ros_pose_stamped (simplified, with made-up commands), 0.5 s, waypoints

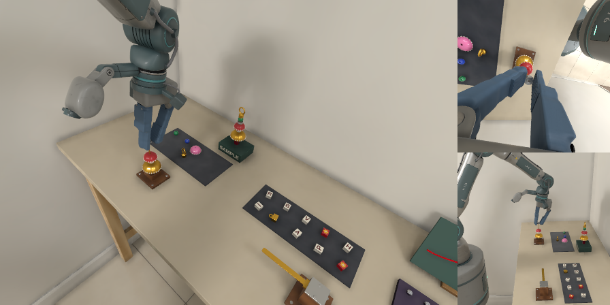R 483 164 130, -19 4 -98, -97 15 20, 14. Camera 192 -191 503, 67 32 -66, 51 -86 10
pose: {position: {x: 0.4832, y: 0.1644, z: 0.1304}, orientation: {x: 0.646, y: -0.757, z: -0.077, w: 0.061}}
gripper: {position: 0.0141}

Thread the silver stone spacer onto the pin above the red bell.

pose: {position: {x: 0.4828, y: 0.1637, z: 0.1184}, orientation: {x: 0.646, y: -0.758, z: -0.071, w: 0.061}}
gripper: {position: 0.0088}
